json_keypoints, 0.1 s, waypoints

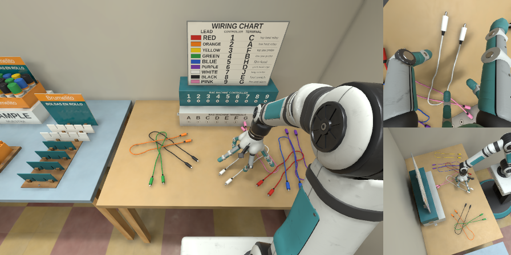R 483 -41 916, 4 9 -99, 100 -5 4, 97, tips 0 -60 147, 109 -35 133, 32 44 147, -32 44 147, -113 -36 129. Base. Head 0 45. Camera 23 187 1557, 71 0 -71, 0 -100 0
{"arm": {"points": [478.4, -51.8, 1035.0, 425.2, -37.7, 913.4, 541.5, -43.4, 917.8], "thumb": [0.0, -60.5, 146.9], "index": [108.9, -35.1, 132.8], "middle": [32.0, 43.6, 147.1], "ring": [-32.0, 43.7, 147.1], "little": [-113.1, -36.4, 129.0]}, "base": [0.0, 0.0, 0.000], "head": [0.001, 0.785]}

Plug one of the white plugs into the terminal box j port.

{"arm": {"points": [454.5, -32.0, 1037.5, 407.4, -34.4, 916.7, 503.8, -14.3, 918.9], "thumb": [0.0, -52.5, 146.4], "index": [112.9, -36.4, 128.8], "middle": [25.0, 34.1, 144.5], "ring": [-25.0, 34.2, 144.6], "little": [-112.3, -36.6, 129.3]}, "head": [-0.007, 0.791]}
